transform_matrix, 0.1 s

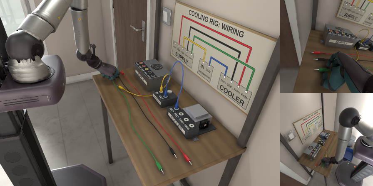R 371 332 11, 9 31 -95, 96 -27 0, 12, tips 17 28 106, 18 66 108, 6 44 74, -10 41 66, -22 39 60. Base. Camera 269 -743 660, 20 79 -58, 97 -25 0
matrix: 0.256 0.963 0.088 0.371 0.910 -0.271 0.314 0.332 0.326 0.000 -0.945 0.011; gripper: 0.012; thumb: 0.017 0.028 0.106; index: 0.018 0.066 0.108; middle: 0.006 0.044 0.074; ring: -0.010 0.041 0.066; little: -0.022 0.039 0.060
base: 0.000 0.000 0.000

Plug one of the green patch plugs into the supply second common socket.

matrix: 0.260 0.962 0.089 0.373 0.909 -0.275 0.314 0.336 0.326 0.000 -0.945 -0.001; gripper: 0.010; thumb: 0.017 0.030 0.106; index: 0.018 0.063 0.108; little: -0.021 0.039 0.059
